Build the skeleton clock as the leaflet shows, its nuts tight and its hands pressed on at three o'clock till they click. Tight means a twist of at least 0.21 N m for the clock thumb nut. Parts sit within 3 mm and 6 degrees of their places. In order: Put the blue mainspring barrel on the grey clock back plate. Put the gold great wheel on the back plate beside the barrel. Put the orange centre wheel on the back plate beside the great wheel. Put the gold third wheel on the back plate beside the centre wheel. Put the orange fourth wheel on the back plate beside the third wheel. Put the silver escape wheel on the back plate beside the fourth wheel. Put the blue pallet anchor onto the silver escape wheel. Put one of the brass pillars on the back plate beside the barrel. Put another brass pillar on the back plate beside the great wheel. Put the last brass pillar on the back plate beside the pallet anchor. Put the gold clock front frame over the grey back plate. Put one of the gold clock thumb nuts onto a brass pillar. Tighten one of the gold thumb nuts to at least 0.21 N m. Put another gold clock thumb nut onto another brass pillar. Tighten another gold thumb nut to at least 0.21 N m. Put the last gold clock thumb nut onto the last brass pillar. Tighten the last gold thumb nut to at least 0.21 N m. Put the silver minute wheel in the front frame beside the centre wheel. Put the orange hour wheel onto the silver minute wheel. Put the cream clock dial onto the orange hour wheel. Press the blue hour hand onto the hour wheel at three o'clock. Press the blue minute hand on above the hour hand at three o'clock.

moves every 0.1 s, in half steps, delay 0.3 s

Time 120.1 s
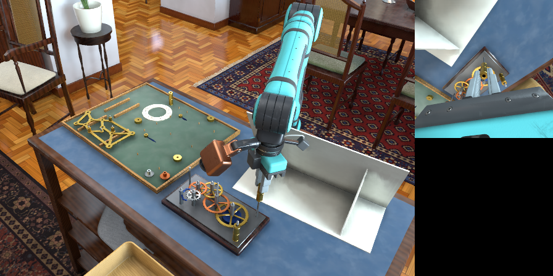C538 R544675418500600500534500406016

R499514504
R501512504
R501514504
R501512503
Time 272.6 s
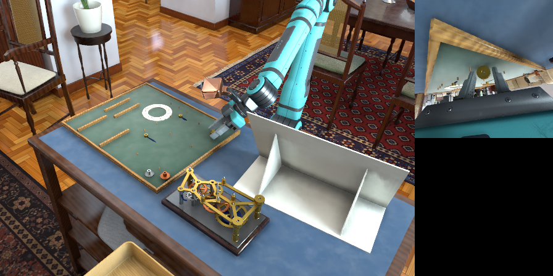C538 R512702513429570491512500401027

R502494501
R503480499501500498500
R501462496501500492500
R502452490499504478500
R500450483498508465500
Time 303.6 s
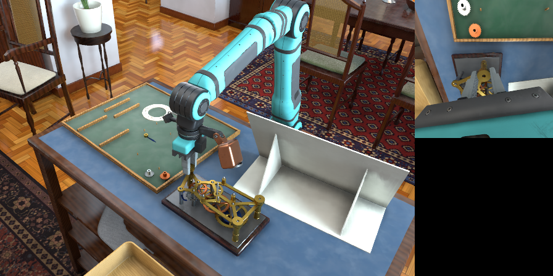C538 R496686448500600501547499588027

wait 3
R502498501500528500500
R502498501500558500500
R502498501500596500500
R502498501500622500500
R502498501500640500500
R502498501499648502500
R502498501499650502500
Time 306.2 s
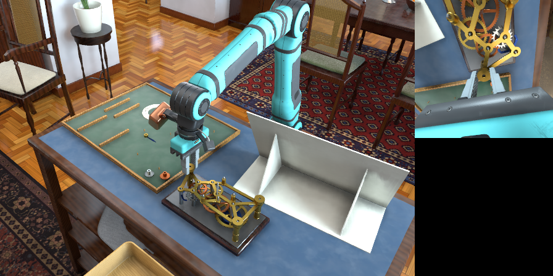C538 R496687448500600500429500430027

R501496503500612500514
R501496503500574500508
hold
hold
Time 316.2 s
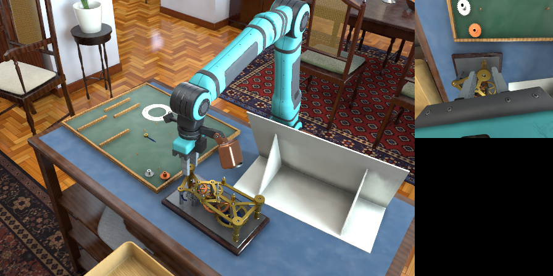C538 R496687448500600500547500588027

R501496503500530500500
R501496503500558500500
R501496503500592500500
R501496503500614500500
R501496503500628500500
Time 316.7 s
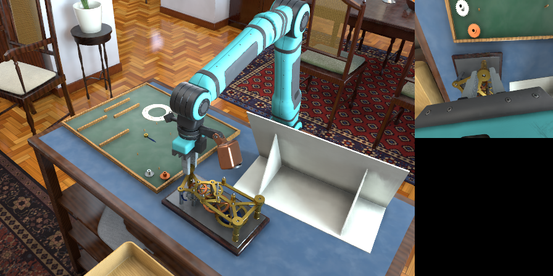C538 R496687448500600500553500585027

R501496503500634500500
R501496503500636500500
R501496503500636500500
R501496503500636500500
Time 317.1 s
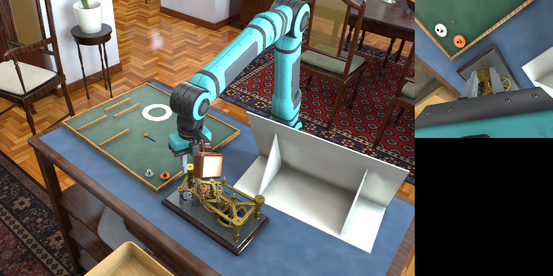C538 R496687448500600500595500531027

R501496503500636500500
R501496503500636500500
R501496503500634500500
R501496503500624500500
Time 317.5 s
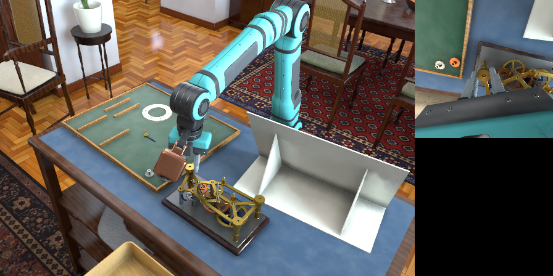C538 R496687448500600500595500468027

R501496503500606500500
R501496503500572500500
hold
hold
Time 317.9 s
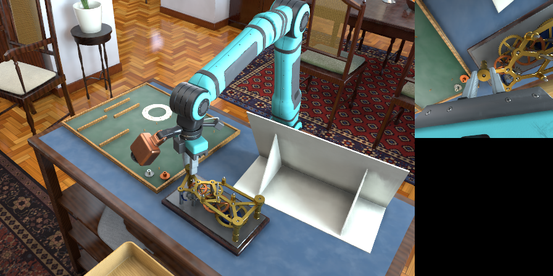C538 R496687448500600500551500414027

hold
hold
hold
R499496502500514500500
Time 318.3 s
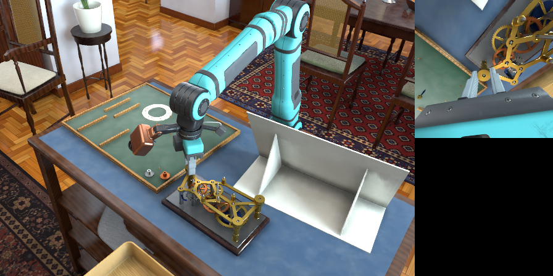C538 R496687448500600500529500404027

R499496502500528500500
R499496502500542500500
R501496503500546500500
R501496503500546500500
R501496503500546500500
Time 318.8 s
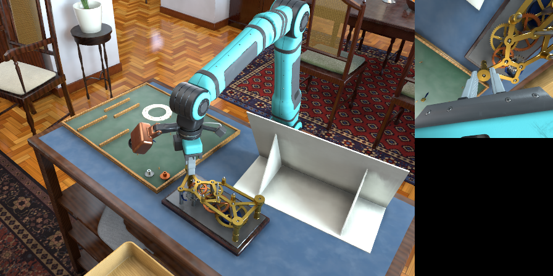C538 R496687448500600500520500402027

R501496503500546500500
R501496503502548501500
R501496503502548501500
R501496503502548501500
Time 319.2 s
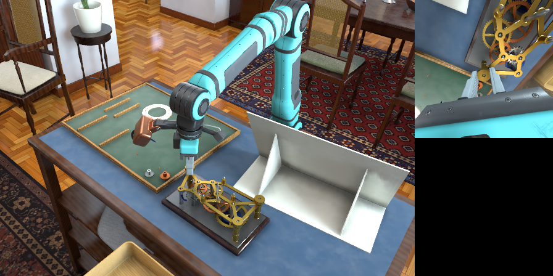C538 R496687448500600500495500400027

R501496503502548501500
R501496503502548501500
R501496503500548500500
R501496503500548500500
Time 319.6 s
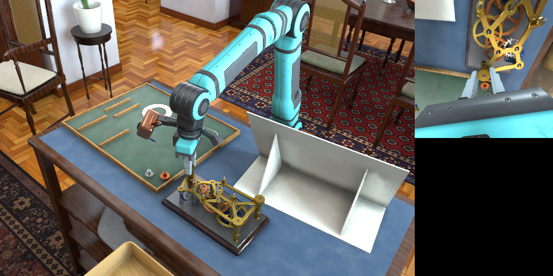C538 R496687448500600500469500405027

R501496503500548500500
R501496503500548500500
R501496503500548500500
R501496503500548500500
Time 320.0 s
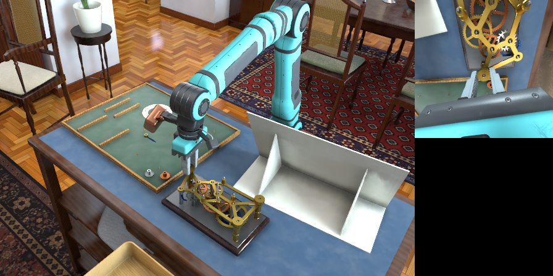C538 R496687448500600500446500416027

R501496503500548500500
R501496503500546500500
R501496503500538500500
R501496503500530500500
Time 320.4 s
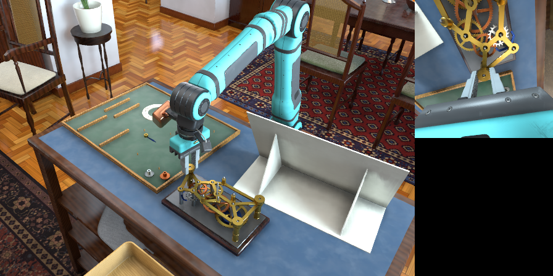C538 R496687448500600500426500432027

R501498503500494500500
hold
hold
hold
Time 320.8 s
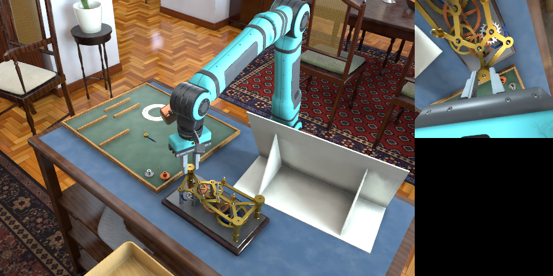C538 R496687448500600500415500448027

R502498501
R502498501500502500500
R502498501500516500500
R502498501500530500500
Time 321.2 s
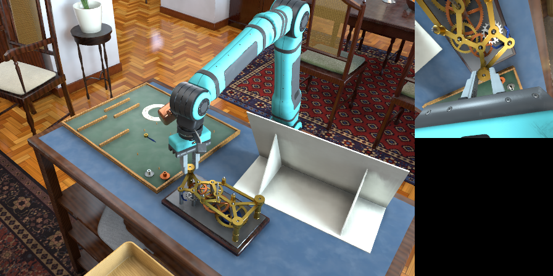C538 R496687448500600500418500443027

R502498501500544500500
R502498501500548500500
R501498503500538500500
hold
R501498503
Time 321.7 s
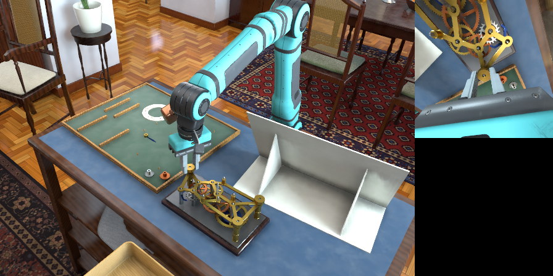C538 R496687448500600500413500452027

hold
hold
R501498503500504500500
R501498503500518500500
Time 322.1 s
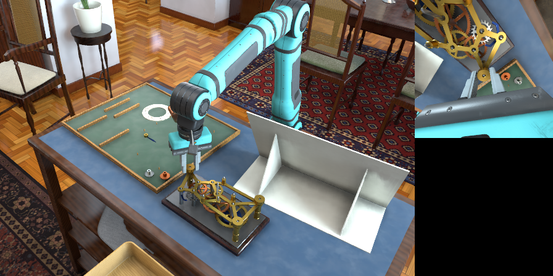C538 R496687448500600500406500466027

R501498503500532500500
R502498501500546500500
R502498501500548500500
R502498501500538500500
hold
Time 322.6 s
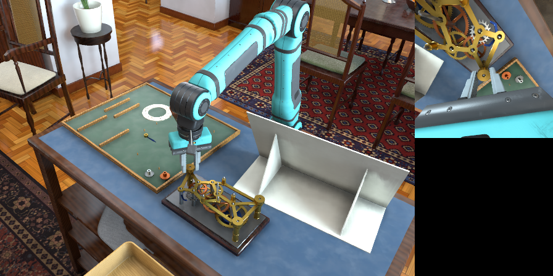C538 R496687448500600500403500475027

hold
hold
hold
R501498503500500500514
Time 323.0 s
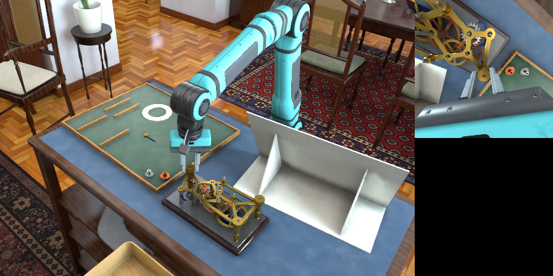C538 R496687448500600500400500493027

R501498503500500500509
R501494503
R502478501
R499458502499500497494
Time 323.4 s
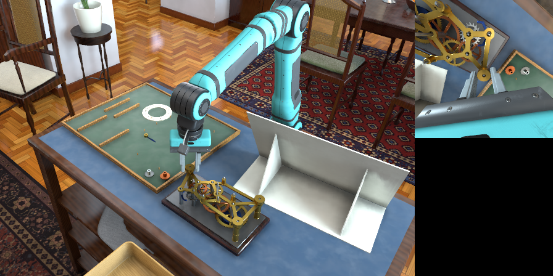C538 R496687448500600500400500494040

R492438504499496497504
R481430510498488499500
R464446517500474500500
R449472524500464500496
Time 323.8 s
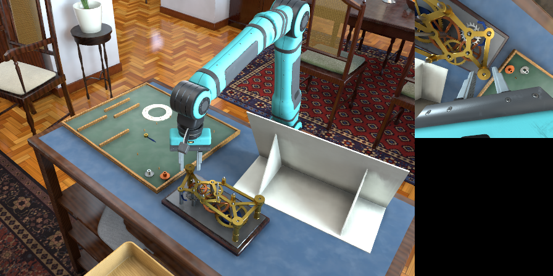C538 R496685448500600500400500494035

R437502528500454500500
R429522532500452500500
R429534532499450502500
R428540534499450502497
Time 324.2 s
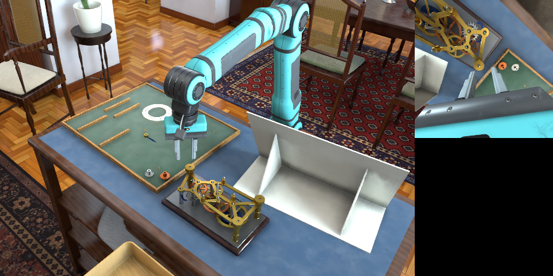C538 R490676450501600500402501481031

R429542532499450502500
R426544533499450502500
R427552531499450502500
R429558532499452502500
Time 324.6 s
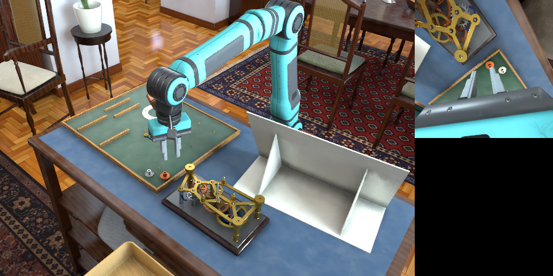C538 R480681454501600500409501458028

R444560527499460502500
R458556521501470503503
R479540512
hold
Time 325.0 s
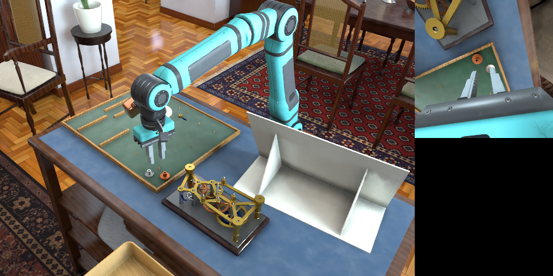C538 R469689459501600499424500435028

R499504504500498500494
R501498503
R502498501
hold
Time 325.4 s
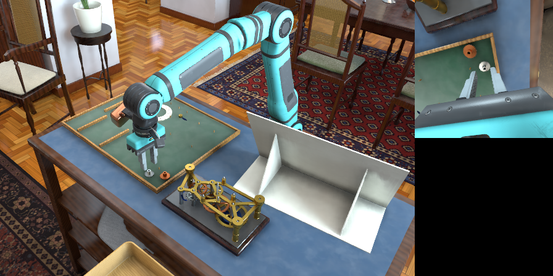C538 R463696461500600500434500425029

hold
hold
R500512500499500502500
R501528498
R501538498
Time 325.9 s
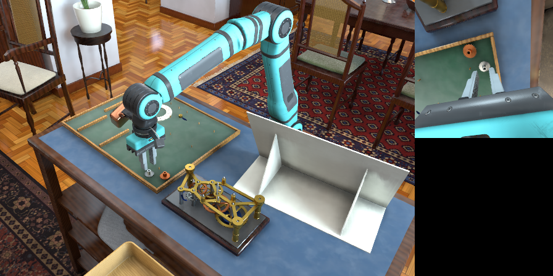C538 R463697462501600500434501425025

R501538498
R500526500499500502500
R502512501
hold
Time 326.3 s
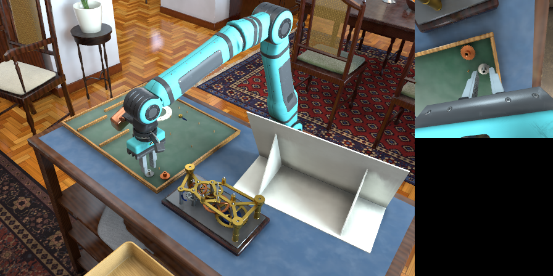C538 R463701461500600500434500425025

R502498501500500500476
R502498501
hold
hold
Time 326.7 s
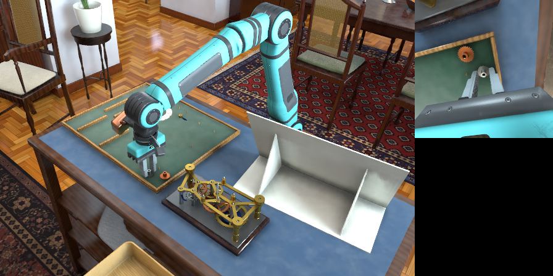C538 R463703461500600500434499425025

R502494501
R502480501
R504458499
R510428495
R519404488
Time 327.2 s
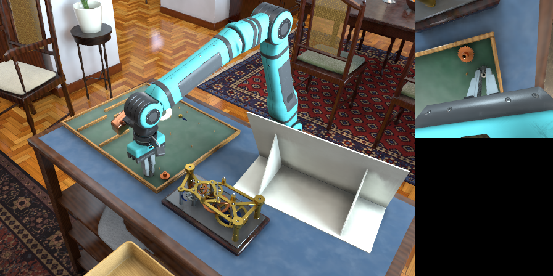C538 R463703461500600500434500425011

R541398470500502500500
R564406453500504500500
R587424436500506500500
R600438423500508500500
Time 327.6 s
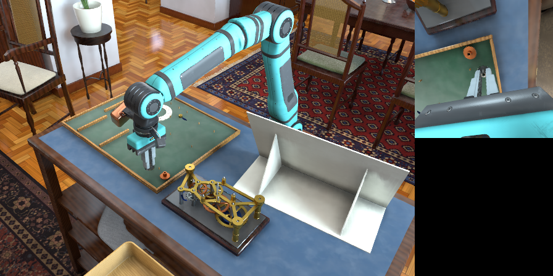C538 R464693460500600500434500425011

R608450418500508500500
R611456415500508500500
R613460415500506500500
R613462415498506499500
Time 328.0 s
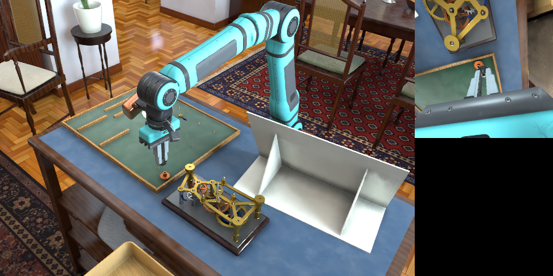C538 R477681450499600500431499428011

R611462417499508497500
R609466416499508497500
R606474417499508497500
R602484422500506500500
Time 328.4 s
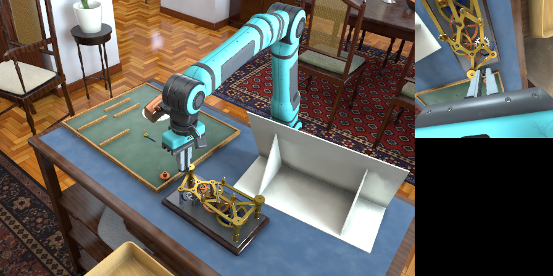C538 R496675435499600500428499431011

R584498439
R561510456498504499500
R534514476
hold
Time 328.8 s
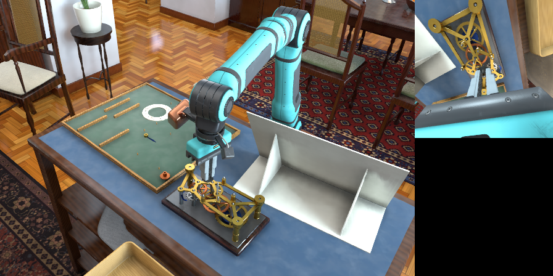C538 R510672424499600500425500433011

hold
hold
hold
hold
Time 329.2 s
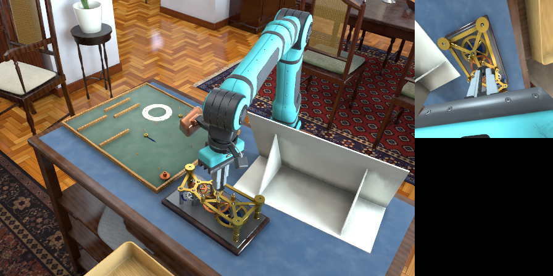C538 R516674419500600500424499435011

R501500503
R499502502503500499500
R499508504
R499510502
R499512502
R501512503
R501512503
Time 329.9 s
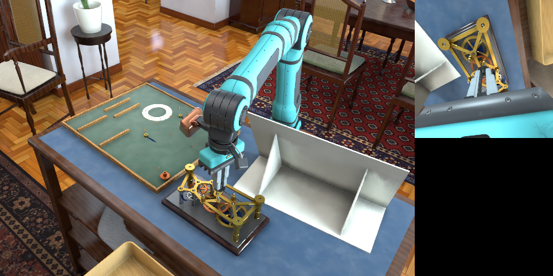C538 R516674419500600500424500434011

R501514503
R501514503
R499514502
R499514502
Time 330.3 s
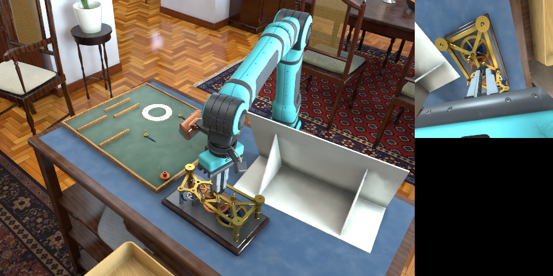C538 R516677419500600501424501434011

R499512502
R501512503
R501512503
R501512503
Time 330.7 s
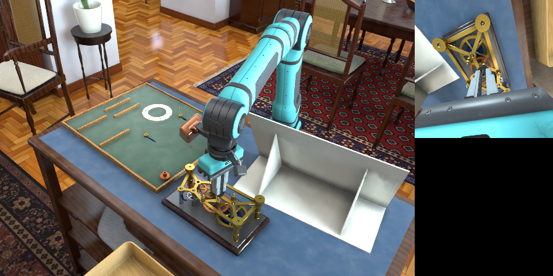C538 R516680419500600501424501434011

R499514502
R499514502
R501514503
R501512503
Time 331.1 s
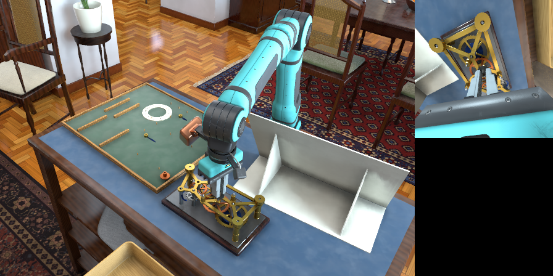C538 R516682419500600501424501434011

R501508503
R501506503
hold
hold
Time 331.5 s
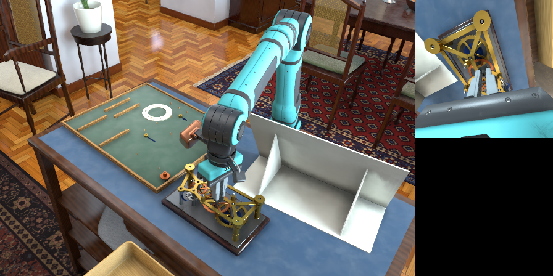C538 R516684419500600501424500435011

R501500503
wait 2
R501500503500500500514
R501500503500500500508
hold
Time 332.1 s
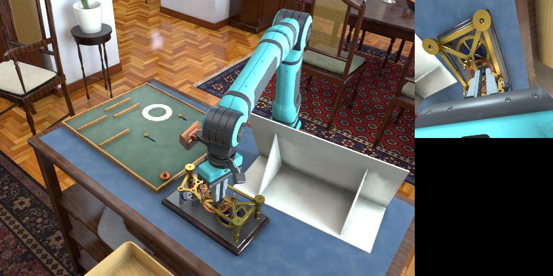C538 R516685419500600500424500434011

hold
R499486502
R499466502
R499438504498500499500
